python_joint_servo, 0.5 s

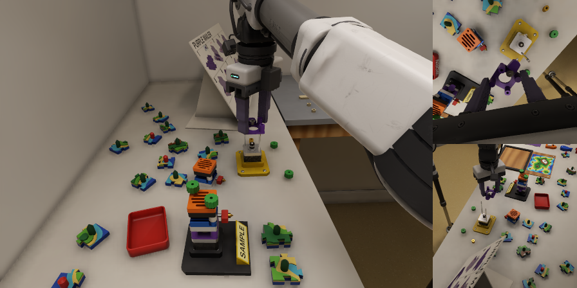R joints -21 107 73 101 70 102 -35, 641 -253 149, 1 -1 -100, -76 -65 0, 53. Torso joints 547. Base. Camera 740 219 386, -4 -86 -51, -100 8 -5
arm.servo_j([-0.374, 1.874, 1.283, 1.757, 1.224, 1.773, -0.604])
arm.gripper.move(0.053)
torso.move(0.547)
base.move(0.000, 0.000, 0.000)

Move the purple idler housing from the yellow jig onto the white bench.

arm.servo_j([-0.518, 1.757, 1.378, 1.912, 1.340, 1.679, -0.564])
arm.gripper.move(0.043)
